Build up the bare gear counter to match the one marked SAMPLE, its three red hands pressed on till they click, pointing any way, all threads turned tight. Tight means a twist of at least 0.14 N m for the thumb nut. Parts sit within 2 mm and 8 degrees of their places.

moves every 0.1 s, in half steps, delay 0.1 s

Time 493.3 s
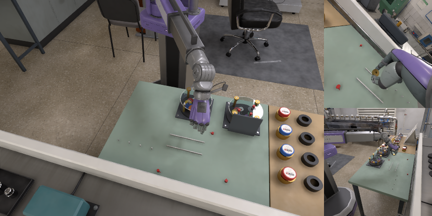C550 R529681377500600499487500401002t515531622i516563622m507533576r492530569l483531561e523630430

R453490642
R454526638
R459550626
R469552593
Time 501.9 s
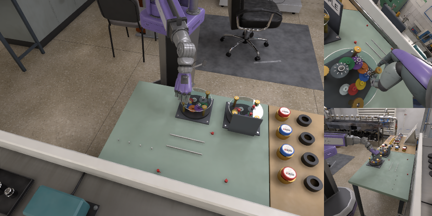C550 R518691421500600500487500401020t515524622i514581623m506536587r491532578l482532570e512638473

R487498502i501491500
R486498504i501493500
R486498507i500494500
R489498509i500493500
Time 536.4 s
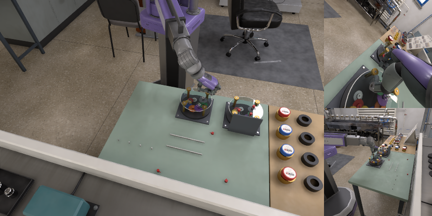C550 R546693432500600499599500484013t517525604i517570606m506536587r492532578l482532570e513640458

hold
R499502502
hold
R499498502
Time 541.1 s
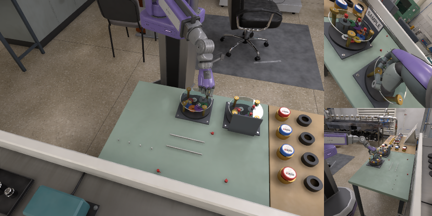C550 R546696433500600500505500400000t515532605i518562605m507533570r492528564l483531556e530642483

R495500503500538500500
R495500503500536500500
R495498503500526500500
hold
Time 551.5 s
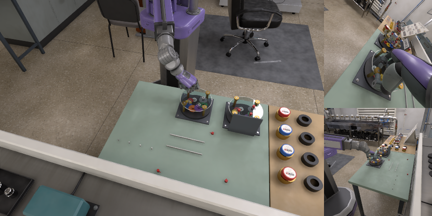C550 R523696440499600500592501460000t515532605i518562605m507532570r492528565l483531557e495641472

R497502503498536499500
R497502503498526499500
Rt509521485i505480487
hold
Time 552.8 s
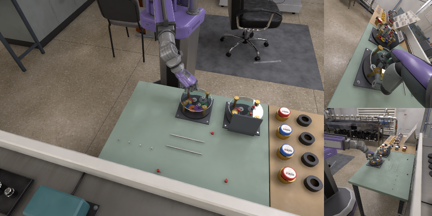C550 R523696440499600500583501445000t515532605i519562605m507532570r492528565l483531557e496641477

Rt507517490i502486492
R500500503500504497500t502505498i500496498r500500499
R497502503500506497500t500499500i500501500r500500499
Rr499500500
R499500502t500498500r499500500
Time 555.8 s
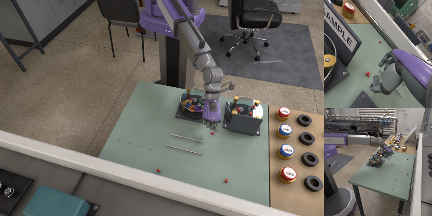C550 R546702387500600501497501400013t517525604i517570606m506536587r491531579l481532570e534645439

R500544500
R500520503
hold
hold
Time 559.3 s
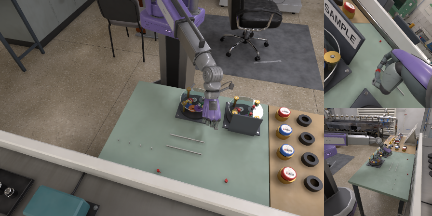C550 R546698391500600500498500400000t517536604i519558604m507533576r492529570l483531561e535646441

R477436629500484500500
R478464635502484501500
R477486626502484501500
R481504600503488500500
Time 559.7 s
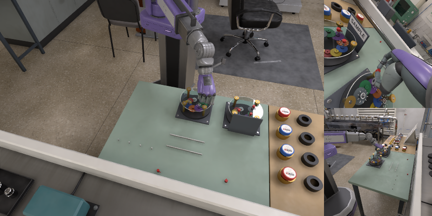C550 R542686416500600499508499400000t518536604i519559604m507533575r492529569l483531561e528634464

R487522563501492498500
R494532532
R497534513
R497524503
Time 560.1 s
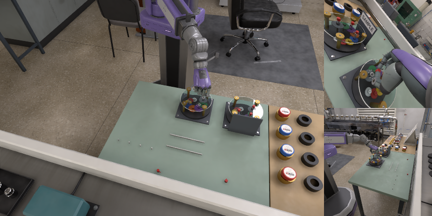C550 R540690427500600500513499401000t518536604i519559604m507533575r492529569l483531561e523637478

R499512502
hold
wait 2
R497500500
R497502500
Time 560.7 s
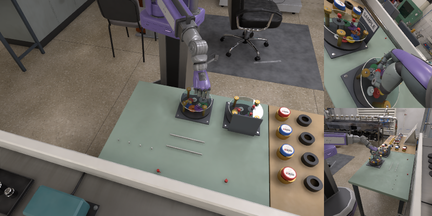C550 R540693427500600500513500401000t518536604i519559604m507533575r492529569l483531561e523639478

R498506499
R498508499
R500508500
R499508502
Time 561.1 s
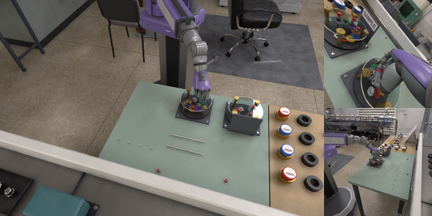C550 R539694427500600500513500401000t518536604i519559604m507533575r492529569l483531561e523640478

R499506502
R499504502
hold
hold
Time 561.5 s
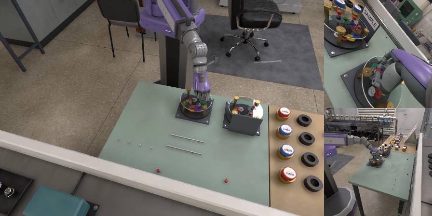C550 R540696427500600500513500401000t518536604i519559604m507533575r492529569l483531561e523641478

hold
Rt500501500i500498499
Rt501500500i500499500r500500501
Rt500499500i500501500r500500501
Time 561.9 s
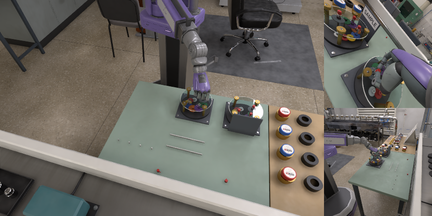C550 R540696427500600500513500401000t518536604i519559604m507533575r492529569l483531561e524642478

Rr500500499
Rt500498500i500501500r500500499
Rt500498500i500501500
Rt500495500i500504500
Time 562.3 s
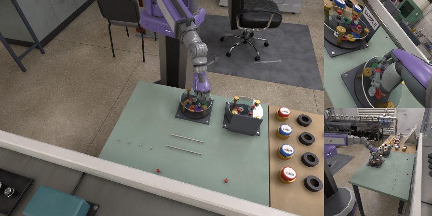C550 R540696427500600500513500401000t518535604i519560605m507533575r492529570l483531561e524642478

Rt500497500
Rt499499500i499503500m500501505r500501503l500500502
Rt500501500i499501500m500502508l499501506
R499496502m500503508r499502504l499501505
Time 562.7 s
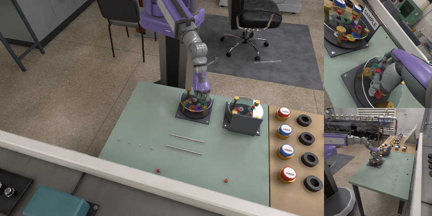C550 R540696427500600500513500401003t518531604i519564605m507533576r492529571l483531562e524642478

R497494503m500502506r499501503l499501504
R497490503r499501503
R499486502m500501503l500501502
R499486502r500500502l500501502
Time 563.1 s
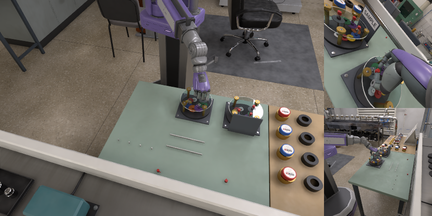C550 R539695427500600500513500401003t518532604i518564605m507535585r491531575l482532567e523641478

Rl501501502
Rr500500501
hold
Rl500500501
Rt500502500i500498500l500500502
Rt500505500i501495499
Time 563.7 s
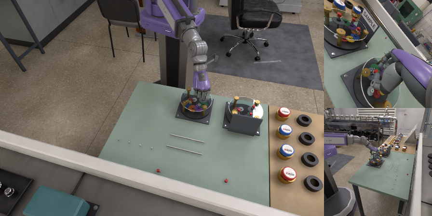C550 R539694427500600500513500401003t518532604i518564605m507536586r491532578l482532569e523640478

hold
Ri501495499
Ri501495499
Rt500501500
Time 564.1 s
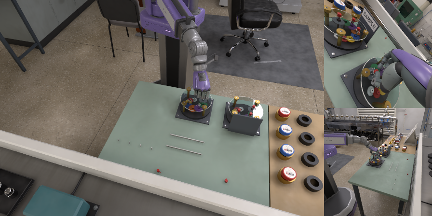C550 R539694427500600500513500401000t518537604i519558604m507536586r491532578l482532570e523640478

Rt500502500i500496499
Rt500503500i500497499
Rt500503500
R500502500t500503500
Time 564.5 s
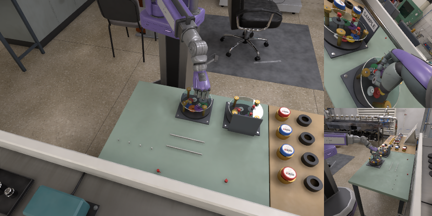C550 R539694427500600500513500401000t518539604i520554603m507536586r491532578l482532570e523640478

R500506500t500503500i500499500
R499510502
R497512500t500502501
R497516500t500502501
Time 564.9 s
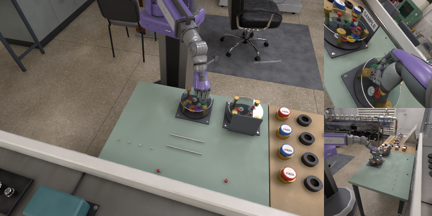C550 R540694427500600500513500401000t517542603i520554602m507536586r491532578l482532570e524640478

R497520500
R497520500
R497520500
R497520500t501497502i500500501
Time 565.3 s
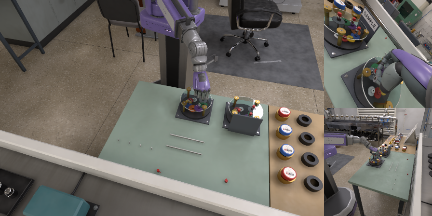C550 R540695427501600499513499401000t517542602i520554601m507536587r491532578l482532570e523641478

Rt501500501i500498500m500499498r500499498l501500499
R497520500t501502500i501497499m500498496r500499496l501499496
Ri500497500m500498496l502499496
Rm500498496r500499496l502499496
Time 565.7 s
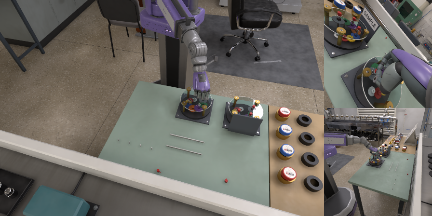C550 R540695427501600499513499401000t517542600i520552600m507535584r491531576l482532568e523641478

Rm500498496r500499496l502500496
Rm500498496r500499496l501499496
R497512500t501501502i500500502m500499498l501500498
R497506500t501496504i499505503m500501502r500500501l500500502
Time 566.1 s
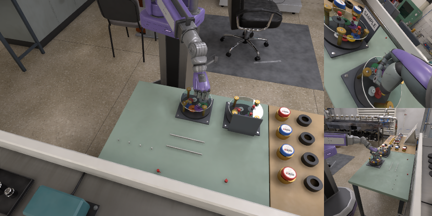C550 R540695427501600499513499401000t517542600i520552599m507533579r491530572l484531562e523641478

R497496500t500492504i498510505m499503505r500501503l499501506
R497488500t500491504i498512505m499503506r500501504l499501505
R496480499t500491504i498512505r500501503
R494472495500498500500t500495501i499506502m500501503r500501502l500501502
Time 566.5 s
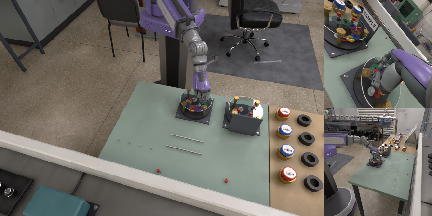C550 R540694427500600500513500401000t517534604i519562604m506535584r491531576l483531567e523640478

R480474477500494500500i499502500l500501502
R460486452500488500500i500499500l500501502
R437494423500482500500l500501502
R421498402500478500500
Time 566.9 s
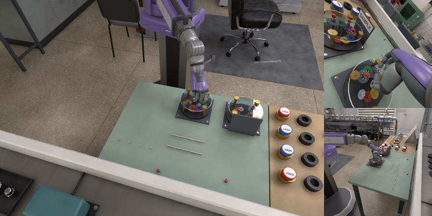C550 R534690421500600500519500402005t517531604i518565605m506536586r491532578l482532569e520637473

R415498394500476500500l500500502
R414498395500476500500
R429498417497480500500
R451498444497488500500
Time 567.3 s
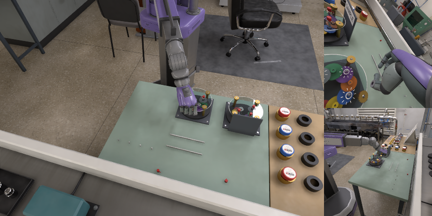C550 R518690400500600501535501406005t517531604i518564605m506536586r491532578l482532570e504637452

R474498472
R491498489500498500500
hold
hold
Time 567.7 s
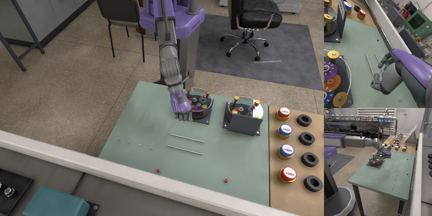C550 R514690394500600501539501408005t517531604i518564605m506536586r491532578l482532570e498637443

hold
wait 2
B499506500
B498515500
R502500501 B497527500
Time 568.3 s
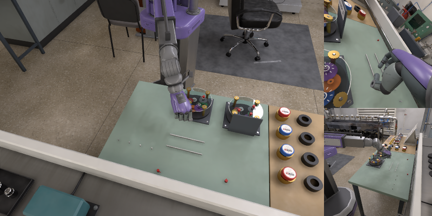C550 R514690394500600500539500408005t517531604i518564605m506536586r491532578l482532570e498637443

B495537500
B494547500
B493554500
B493559499
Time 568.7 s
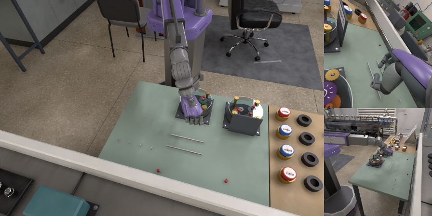C550 R527690387500600500539500408005t517531604i518564605m506536586r491532578l482532570e511637436

B492563499
B492564500
B492562500
B492558500
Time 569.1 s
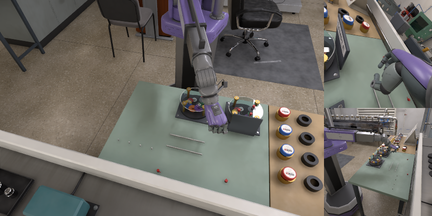C550 R550690376500600500538500408005t517531604i518564605m506536586r491532578l482532570e534637425

B493553500
B494546500
B495537499
B497525500
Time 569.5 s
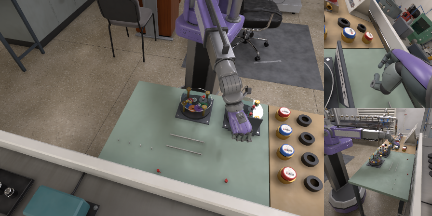C550 R570690366500600500538500408005t517531604i518564605m506536586r491532578l482532570e554637416

B498514500
hold
hold
hold
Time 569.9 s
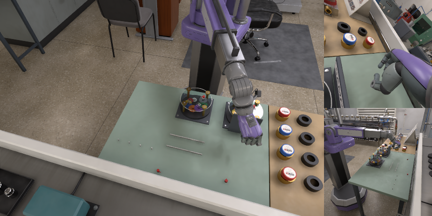C550 R576690363500600500538500408005t517531604i518564605m506536586r491532578l482532570e560637413

hold
R497488497
R489478491500498500500
R471484464500492500500
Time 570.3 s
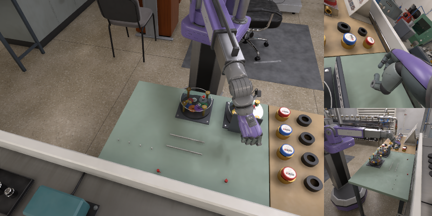C550 R576690363500600500538500408005t517531604i518564605m506536586r491532578l482532570e560637412

R452504437500484500500
R433538409500478500500
R421566396498476499500
R418586393498476499500
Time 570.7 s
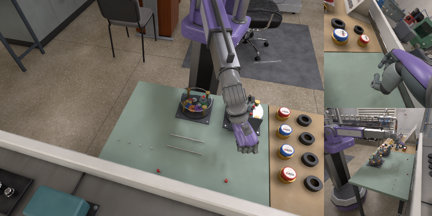C550 R568691352500600501547501412005t517531604i518564605m506536586r491532578l482532570e551638399

R424590401498478499500
R444570427497484500500
R466542457497490500500
R483518485
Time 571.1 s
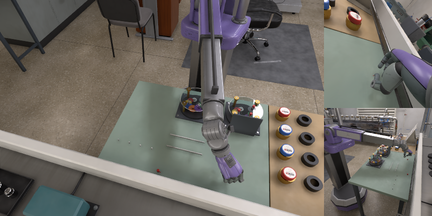C550 R553707332501600501560500420005t517531604i518564605m506536586r491532578l482532570e536653377

R494504498
hold
hold
hold
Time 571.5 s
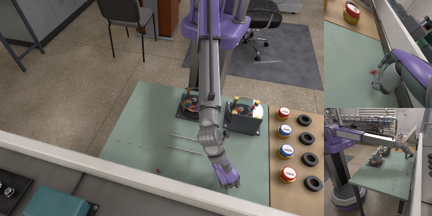C550 R551710329500600500561500421005t517531604i518564605m506536586r491532578l482532570e534655374

hold
R503496503
hold
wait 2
R500504503
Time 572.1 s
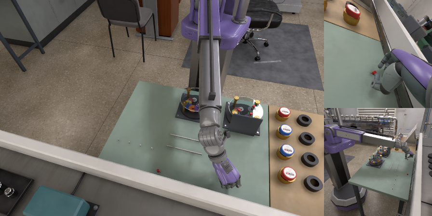C550 R552710329500600500561500421005t517531604i518564605m506536586r491532578l482532570e534655374

R500510503
R500518503
R499520502
R499518502
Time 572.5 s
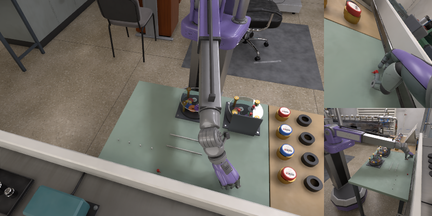C550 R552713330500600500561500421005t517531604i518564605m506536586r491532578l482532570e534657374

R499514502
R500506503
hold
hold
Rt500504500i500497500
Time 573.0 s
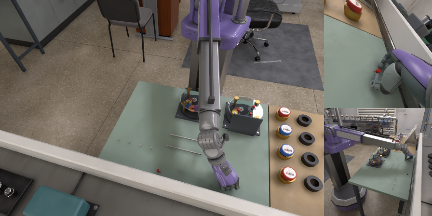C550 R552715329500600500561500421004t517531604i518564605m506536586r491532578l482532570e534660374

Rt500505500i500495499
hold
Rt500503500i501495499
Ri501496499
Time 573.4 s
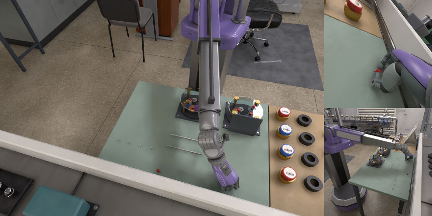C550 R552715329500600500561500421000t517535604i519560604m506536586r491532578l482532570e534660374

Rt500498499i500499499
Rt500500498i500498499m500499496r500499496l501499497
Rm500498496l501499496
Rt500503499m500498496r500499496
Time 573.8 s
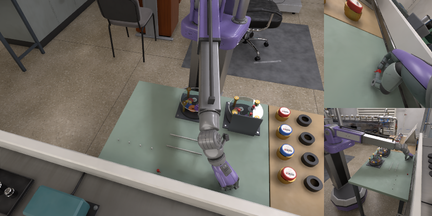C550 R552716329500600500561500421000t517534603i519558603m506535585r492531577l482532569e534660374

Ri500498499m500498496r500499496l501500497
R500494503m500499496r500499496l501500497
R500490503i500497499r500499496
R499482502m500500497r500499496
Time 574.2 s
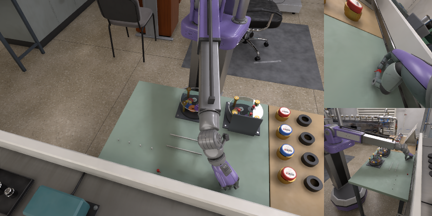C550 R552715330500600500561500421000t517536603i519558604m506534580r492530573l483531564e534660374

R499470502
R498448509500504500500m500500499r500500498
R497418521500512500500
R492400549500532500500
